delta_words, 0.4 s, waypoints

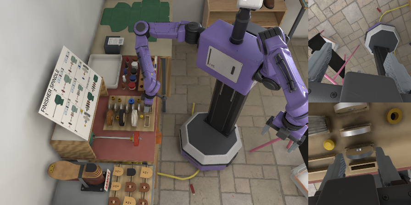R -95 1303 885, -20 98 1, 6 0 100, 55. L 420 854 422, 0 100 0, -73 0 69, 94. Camera 1347, -3 82 57, 100 4 0

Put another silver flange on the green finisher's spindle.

R down 15 tipaway 0 L right 0 tipaway 0
